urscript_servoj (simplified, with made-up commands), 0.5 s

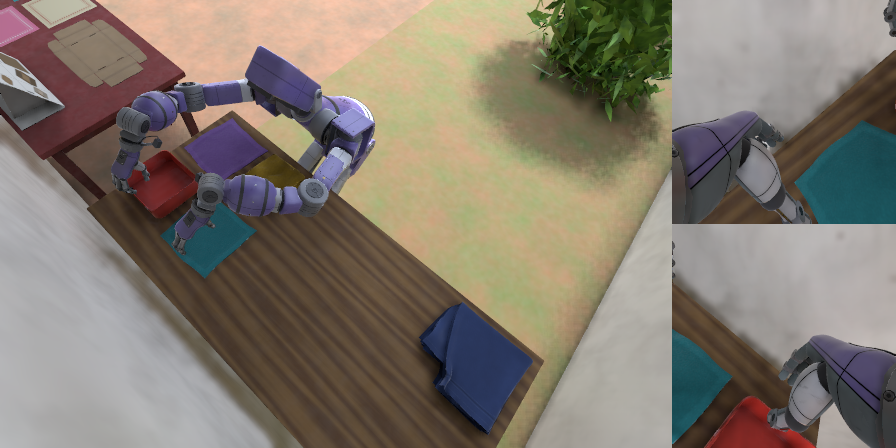R joints 132 32 -64 64 67 -83 21, 710 -201 192, 0 0 -100, 99 13 0, 43, tips 15 18 124, 21 76 125, 4 76 125, -13 76 122. L joints 138 23 -78 67 71 -80 36, 699 81 182, 0 0 -100, -99 15 0, 96, tips 15 10 123, 21 -105 124, 4 -106 125, -12 -106 121. Torso joints 249. Base. Camera 774 669 1196, -37 -26 -89, -67 74 6
right: servoj([2.3124, 0.5596, -1.1149, 1.1178, 1.1690, -1.4542, 0.3583])
right: rq_move(142)
right: set_thumb([0.015, 0.018, 0.124])
right: set_index([0.021, 0.076, 0.125])
right: set_middle([0.004, 0.076, 0.125])
right: set_ring([-0.013, 0.076, 0.122])
left: servoj([2.4140, 0.3944, -1.3558, 1.1688, 1.2453, -1.3883, 0.6258])
left: rq_move(0)
left: set_thumb([0.015, 0.010, 0.123])
left: set_index([0.021, -0.105, 0.124])
left: set_middle([0.004, -0.106, 0.125])
left: set_ring([-0.012, -0.106, 0.121])
set_torso([0.249])
set_base([0.000, 0.000, 0.0000])

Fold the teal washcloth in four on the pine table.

right: servoj([2.2796, 0.4146, -1.1416, 1.0171, 1.0954, -1.3949, 0.4243])
right: rq_move(173)
right: set_thumb([0.015, 0.022, 0.124])
right: set_index([0.021, 0.072, 0.126])
right: set_middle([0.004, 0.073, 0.126])
right: set_ring([-0.013, 0.072, 0.122])
left: servoj([2.3527, 0.3647, -1.3678, 1.0588, 1.2034, -1.3134, 0.5863])
left: rq_move(111)
left: set_thumb([0.015, -0.018, 0.124])
left: set_index([0.021, -0.083, 0.126])
left: set_middle([0.004, -0.083, 0.125])
left: set_ring([-0.012, -0.083, 0.121])
set_base([0.000, 0.000, 0.0001])
